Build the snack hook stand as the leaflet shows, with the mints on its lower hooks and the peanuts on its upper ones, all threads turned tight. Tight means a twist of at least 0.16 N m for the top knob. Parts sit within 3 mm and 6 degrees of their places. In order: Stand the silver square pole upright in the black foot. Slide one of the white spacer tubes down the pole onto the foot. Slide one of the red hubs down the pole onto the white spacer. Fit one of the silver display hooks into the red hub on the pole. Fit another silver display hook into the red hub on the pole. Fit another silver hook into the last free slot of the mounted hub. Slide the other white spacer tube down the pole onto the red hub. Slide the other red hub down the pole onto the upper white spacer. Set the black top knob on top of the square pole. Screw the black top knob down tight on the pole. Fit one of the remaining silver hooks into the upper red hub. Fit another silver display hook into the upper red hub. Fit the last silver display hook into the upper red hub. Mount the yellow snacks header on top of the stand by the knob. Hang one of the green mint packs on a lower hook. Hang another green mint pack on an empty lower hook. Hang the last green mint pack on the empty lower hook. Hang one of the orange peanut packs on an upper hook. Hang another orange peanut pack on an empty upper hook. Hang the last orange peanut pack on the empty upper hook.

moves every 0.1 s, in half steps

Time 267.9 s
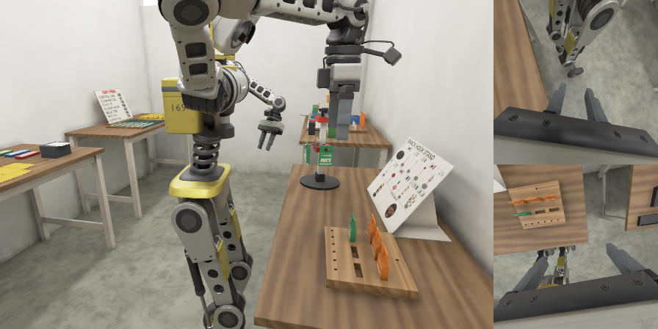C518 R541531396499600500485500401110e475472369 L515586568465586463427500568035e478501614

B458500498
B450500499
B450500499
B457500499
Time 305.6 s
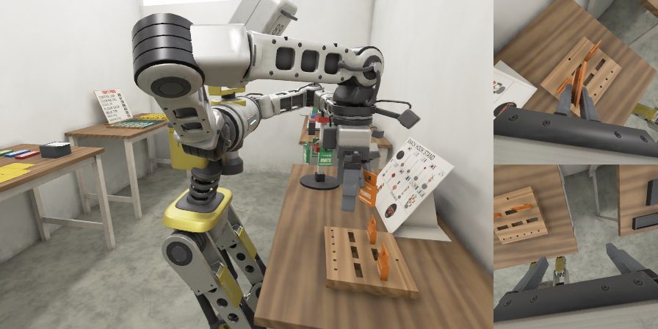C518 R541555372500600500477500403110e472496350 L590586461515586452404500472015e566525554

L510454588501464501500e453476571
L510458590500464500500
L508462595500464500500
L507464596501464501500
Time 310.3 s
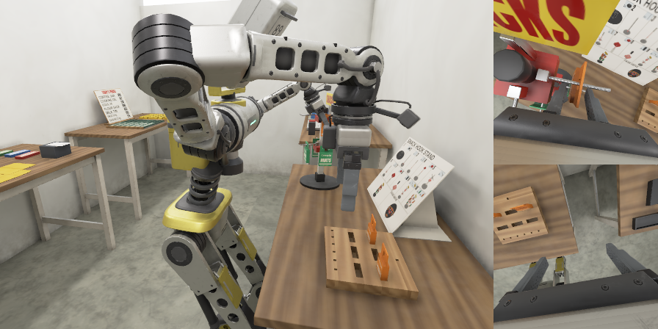C518 R541555372500600500477500403110e472496351 L589562580550587501502500400035e501550595

hold
L500498500
L494488500
L486474500
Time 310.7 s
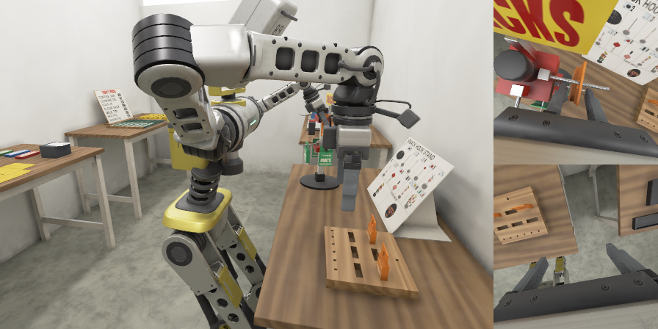C518 R541555372500600500477500403110e472496351 L588560580550587501502500400035e501550595

L476458499
L470446496
L470436488501504501500
L476430473501510504500
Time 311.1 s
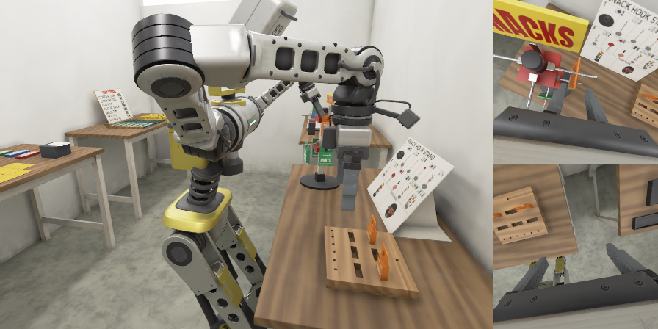C518 R541555372500600500477500403110e472496351 L582547578550587500499501400035e503548595

L492446442500512506500
L509470414500512506500
L520494399500510506500
L524510398500506506500
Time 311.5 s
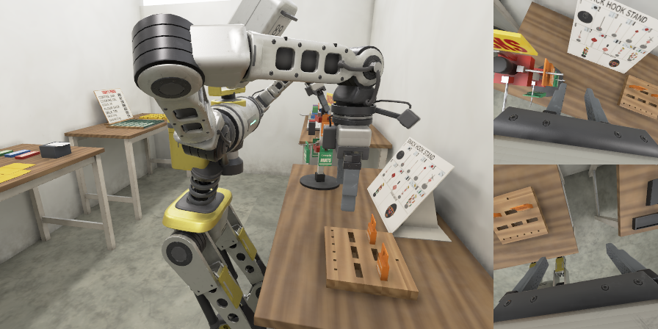C518 R541555372500600500477500403110e472496351 L584542559546589497492501400035e513540595

L523522399499506504500
L523528399500506503500
L521532401500504503500
L518534401499504501507
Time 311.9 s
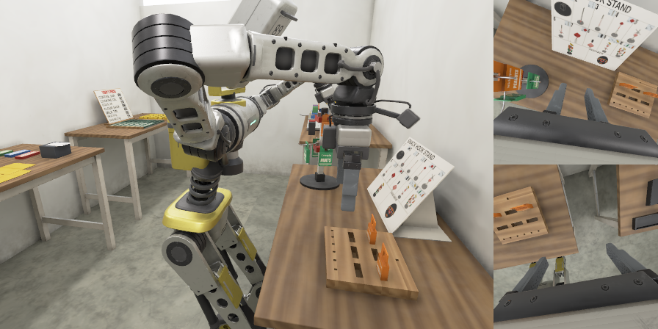C518 R541555372500600500477500403110e472496351 L588547540543590496489501401035e524532592

L516536401499506501500e553460474
L514538402499506501510
L511536402499504501500
L508540402500504503507
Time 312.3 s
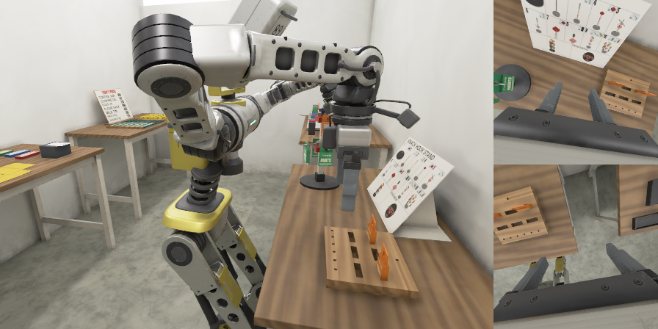C518 R541555372500600500477500403110e472496351 L591557516542591494485500401057e537523584

L506542402500504503500
L503542402499504501508
L501542404499504501500
L499544404500504503507e564482423
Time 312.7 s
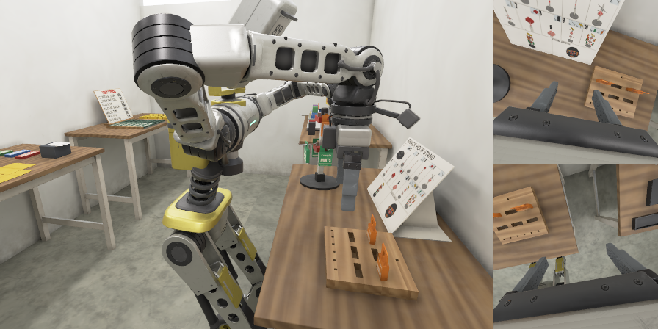C518 R541555372500600500477500403110e472496351 L592566494540591493482500402072e553519571

L496544404500506503500e558486420
L493544404e554494416
L492546405499504501500e550502412
L492546405499504501500
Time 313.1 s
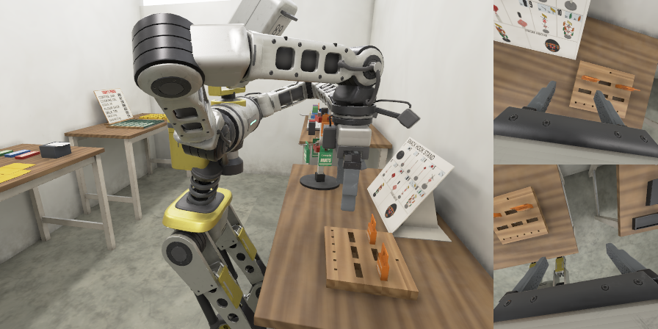C518 R541554372500600500477500403110e472496351 L591576473538592492479500402072e565517552

L489548405500504503500
L487548407500504503500
L486550408499504501500
L485552410499504501500e516522406
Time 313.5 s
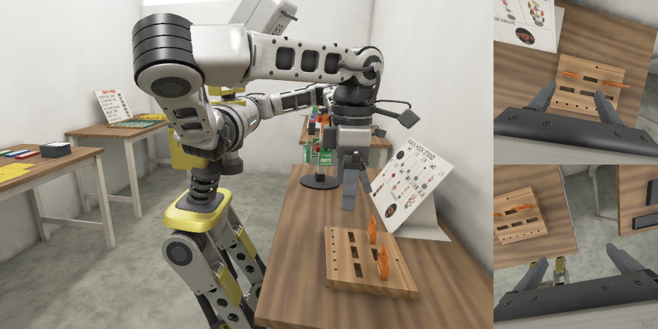C518 R541555372500600500477500403110e472496351 L588587453536593491477500403072e572522531

L486552411
L487554410501502501500
L489558411500502503500
L492560414
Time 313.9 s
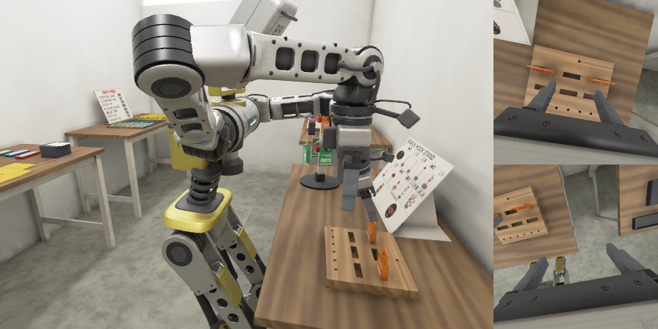C518 R541555372500600500477500403110e472496351 L585599433535593492476500403072e573529510

L495562417499500501500e483542411
L497562422
L501552436500498500500
L504540456
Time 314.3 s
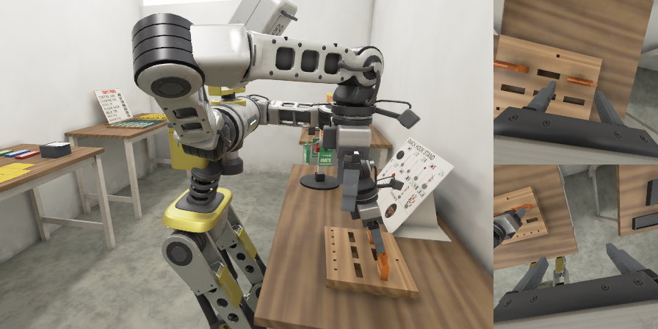C518 R541555372500600500477500403110e472496351 L584612418534594492477500403072e568538492

L503520477
L501506493499500501500
hold
hold
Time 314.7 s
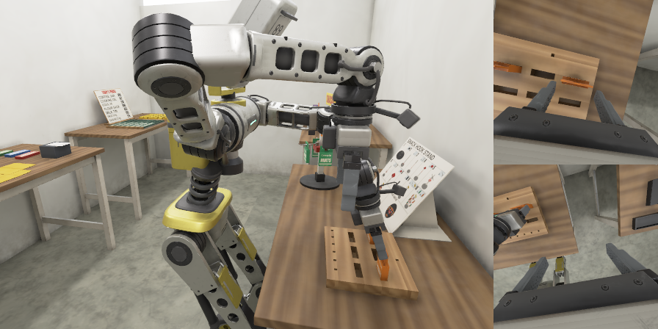C518 R541555372500600500477500403110e472496351 L585613416533594492477500403072e567541489

hold
L508518500
L516536498
L516544498
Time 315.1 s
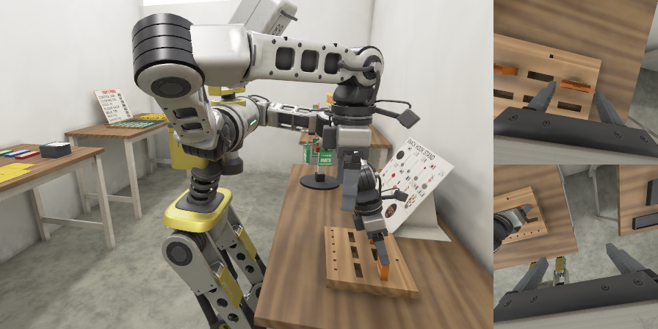C518 R541555372500600500477500403110e472496351 L586617416533594492477500403072e566543489

L514540497
L510532496
L508524497
L507516498
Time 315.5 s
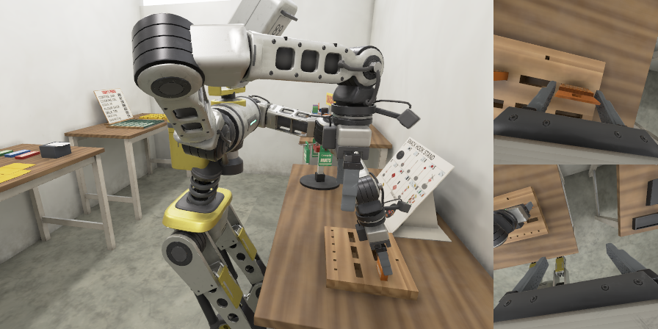C518 R541555372500600500477500403110e472496351 L589625415533594492477500403072e565548487

L503510500
hold
hold
L500500500500500500497
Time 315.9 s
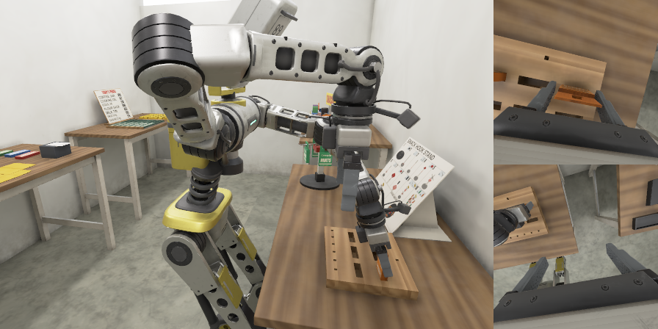C518 R541555372500600500477500403110e472496351 L589626415533594492477500403072e565549487

L500500500500500500496
L500500500500500500497
hold
L500500500500500500497
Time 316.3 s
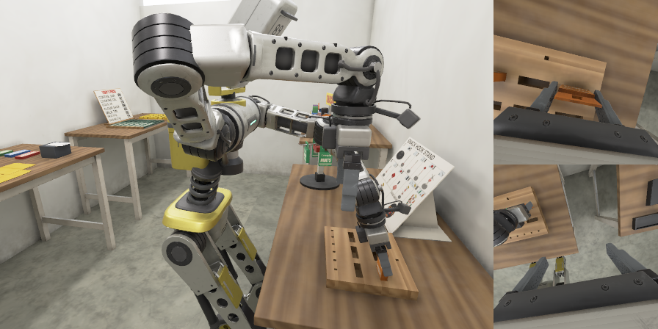C518 R541555372500600500477500403110e472496351 L589626415533594492477500403067e565549487

hold
L500500500500500500497
hold
L500500500500500500497
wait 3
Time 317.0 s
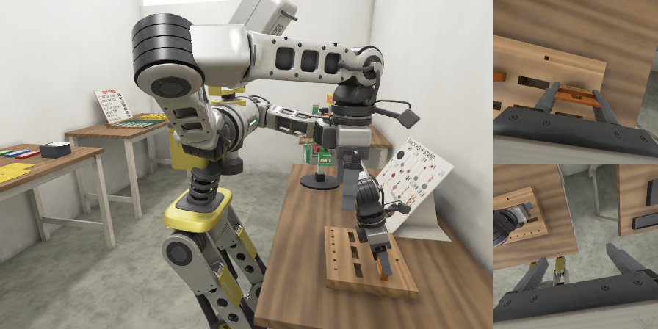C518 R541555372500600500477500403110e472496351 L589626415533594492477500403059e565549487

L500486500
L500470500e506474503
L500452500
L500440506
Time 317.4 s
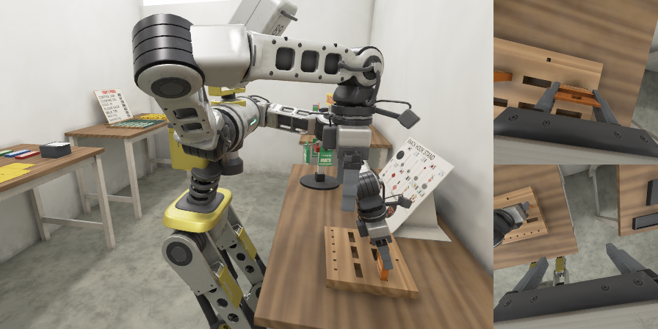C518 R541555372500600500477500403110e472496351 L589622415533594492477500403059e566545488

L495442537500498503500
L488450572503496506500
Re500500500 L486456592503496506500e531458586
L484458596502498507500e524458590
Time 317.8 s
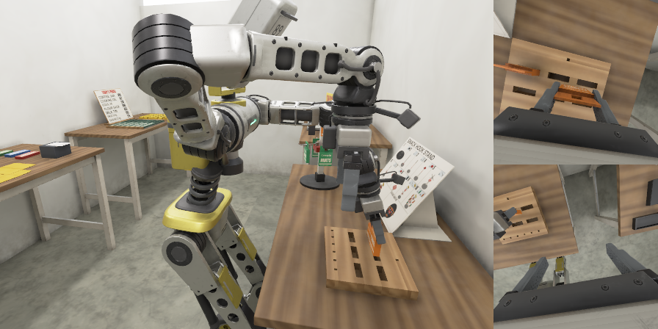C518 R541555372500600500477500403110e472496351 L587608428531595493479500402059e571536501

L487460599502498507500e517462595
L490460599502496507500
L493460599503496506500
L496462599501496504500
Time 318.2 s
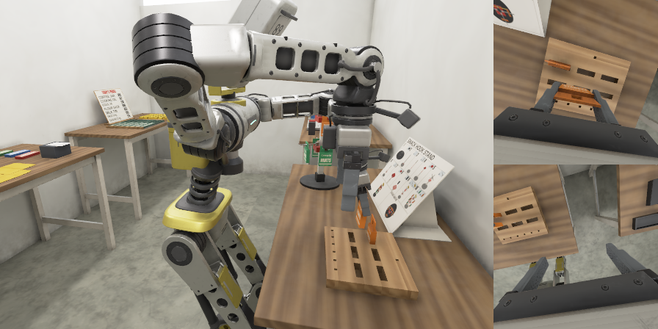C518 R541555372500600500477500403110e472496350 L585599449527596494481500402059e574529522

L497464600501496504500
L497466600501496504500e479476599
L497468600e470476599
L497470603501496501500
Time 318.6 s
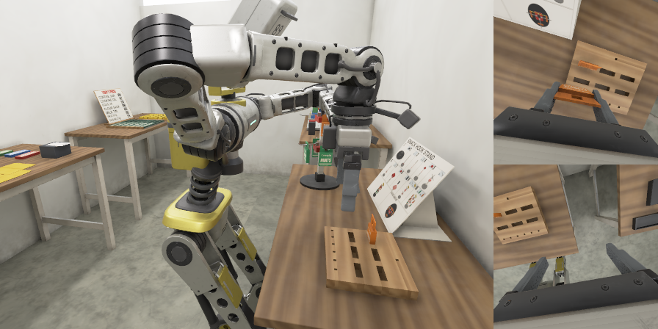C518 R541555372500600500477500403110e472496350 L584592471525597495483499401059e569524545

L497472603501496501500
L496476602501496501500
L493478602501496501500
L492480603501496499500
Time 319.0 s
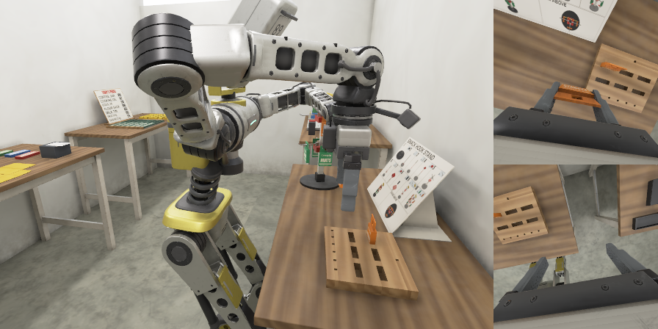C518 R541555372500600500477500403110e472496350 L583587491525597496486500401059e558525566

L489484603501496499500
L483486603501496499500
L479488602500496497500
L476490602500496497500
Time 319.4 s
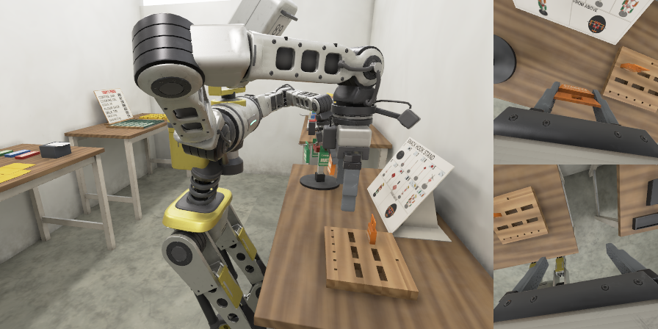C518 R541555372500600500477500403110e472496350 L580583516527596497489500401059e538530585

L475492601501496499500
L470492599501496499500
L466494598500496497500e376554530
L463494598501496496500
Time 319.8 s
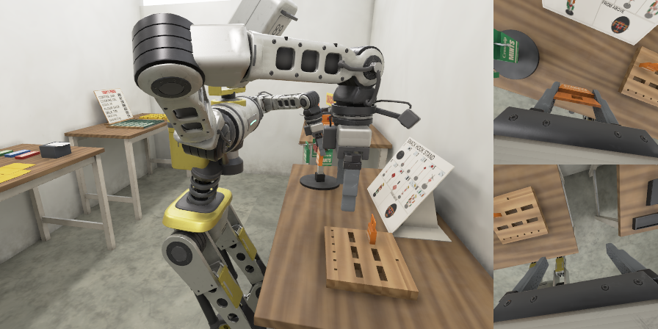C518 R541555372500600500477500403110e472496350 L573581538528596497491500400059e512540595

L459494597500496497500
L458492598501494499500
L459488597501494496500
L459486597e413542477
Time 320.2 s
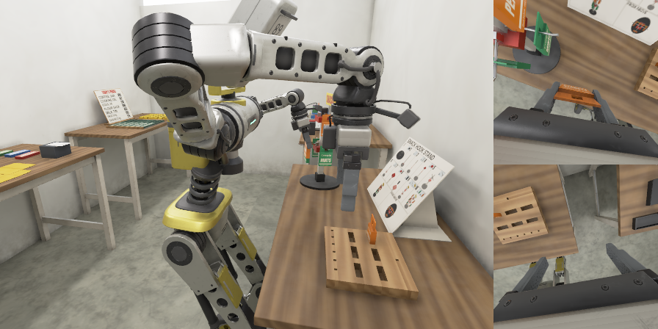C518 R541555372500600500477500403110e472496350 L564579559531595498495500400059e487551593

L459484597501496499500e429538476
L462478594501496499500e440522478
L467470594500496497500e452494484
L474460592500494497500e467478493
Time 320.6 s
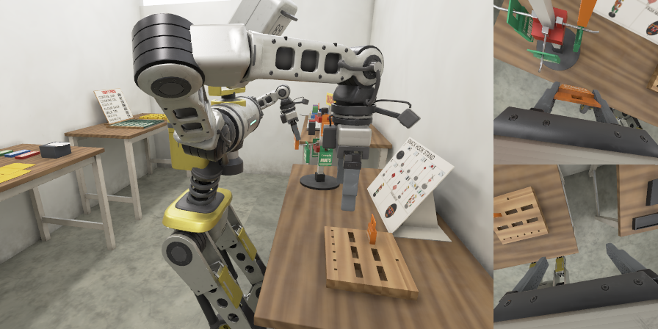C518 R541554372500600500477500403110e472496351 L556574580533594499497499400059e474555589

L490448588501494499500e489460506
L505440578501496499500e509448514
L516444555501496499500e519448515
L519456532e523464514
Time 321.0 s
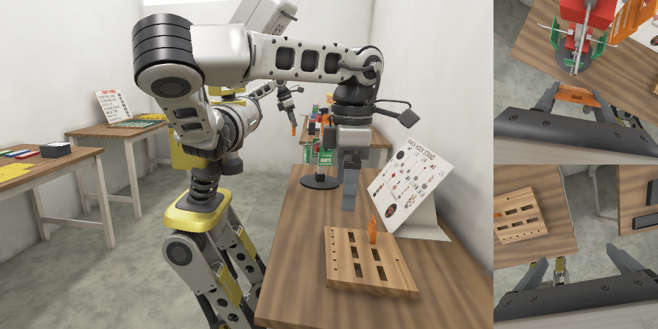C518 R541554372500600500477500403110e472496351 L555564595534594500500499400059e474546591

L514476514
hold
hold
L500500500
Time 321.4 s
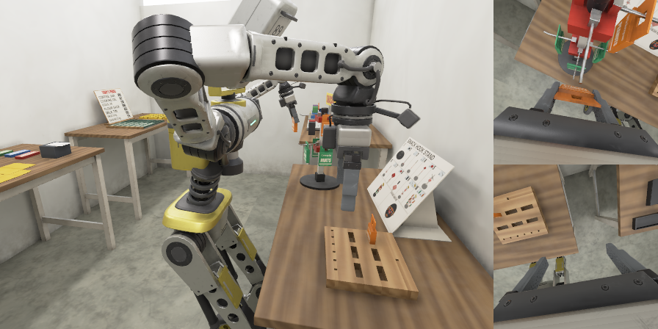C518 R541555372500600500477500403110e472496351 L557559598535594501501500400059e476544592

hold
hold
L510502501
L521502501
L525502500
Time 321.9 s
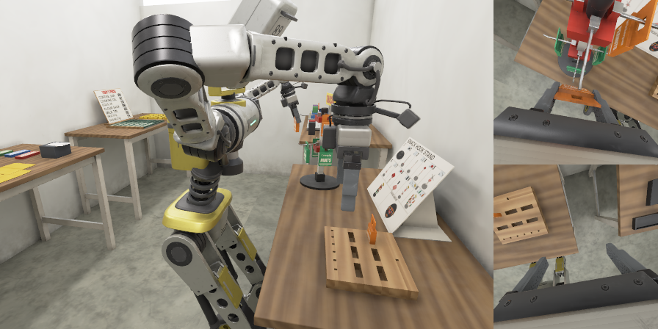C518 R541555372500600500477500403110e472496351 L560560598535594500501500400059e478543592

L524500501
L524502501
L527504501
L531506500
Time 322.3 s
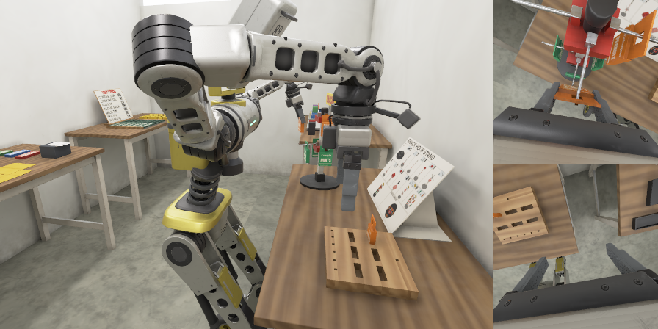C518 R541555372500600500477500403110e472496351 L566560599534594500501500400059e482542594

L534506500
L533504501
L531502500
L520500500
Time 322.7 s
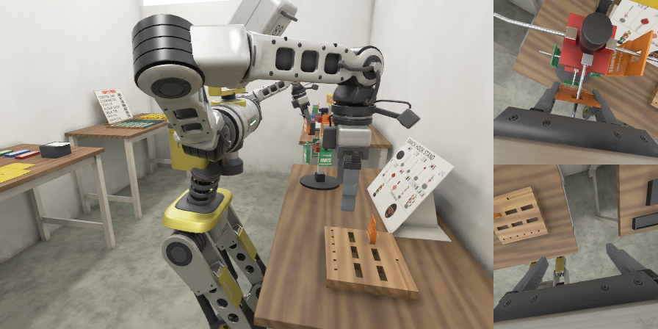C518 R541555372500600500477500403110e472496351 L573561598535594500501500400059e488540595

L508500500
L501500501
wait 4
L500502500
L500506500
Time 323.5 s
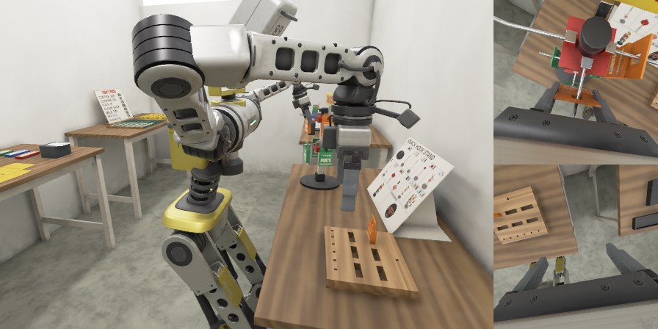C518 R541555372500600500477500403110e472496351 L573561599535594501501500400059e489540595

hold
L500502500501498501517
hold
L501500499500500500500
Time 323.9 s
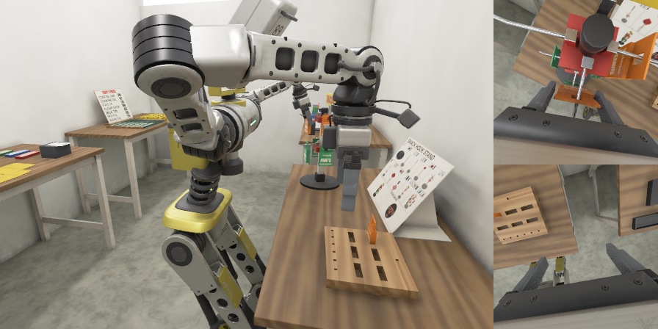C518 R541555372500600500477500403110e472496351 L573562599534594501502501400076e489540595

hold
L500498500
L494486500
L489472500
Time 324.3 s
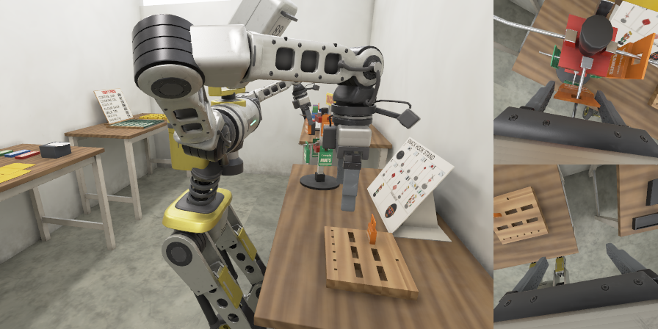C518 R541555372500600500477500403110e472496351 L573561599534594501502500400076e489540595

L484456499e513504501
L480444497e511492503
L476440482500496503500e503476503
Re499498499 L474444458500490506500e501464501
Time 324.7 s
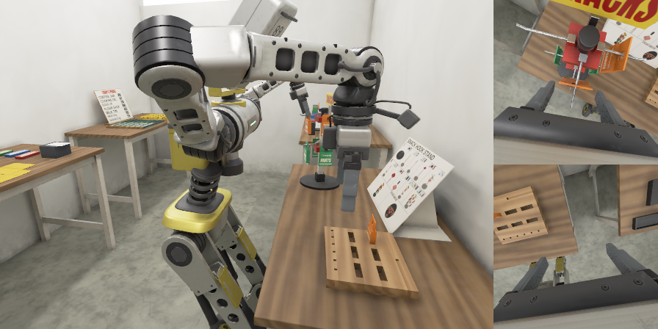C518 R541555372500600500477500403110e472497351 L569550597533594501503500400076e490538595

L481458431500486506500e499458499
L486480411499482507500e497454497
L493502401497480506500e499454496
L499518398497480503500e503454494
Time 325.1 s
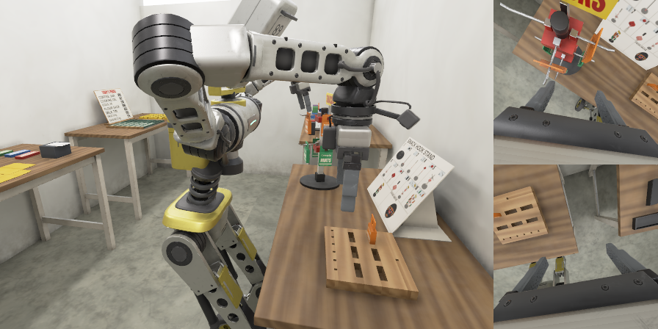C518 R541555372500600500477500403110e472496351 L566544579529596505516501401076e490528595

L506530399499480501500e524470498
L508536402499482501497e552494503
L513540404497482503500
L516542406497482503497
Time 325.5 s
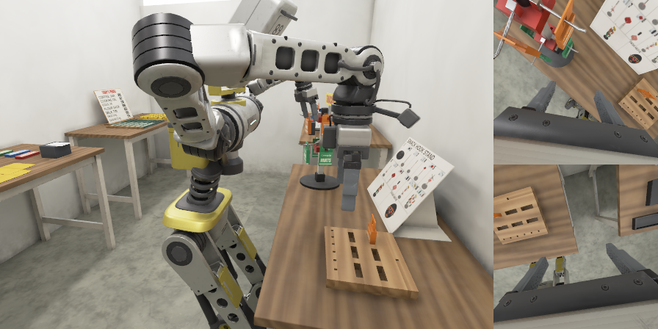C518 R541554372500600500477500403110e472496351 L567552558526596509530501405073e500525595

L518544406499482501500
L520544408499482501497
L519540415497484503500
L517536422497484503497e608550457
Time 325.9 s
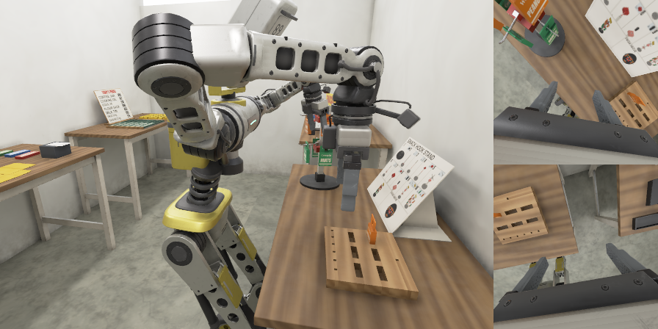C518 R541555372500600500477500403110e472496350 L571561538523597511542501409067e528538590

L520536422497484503500e591522452
L523538416497482503497e588514444
L524542409496480504500e587512434
L526544408496480504497e578506431
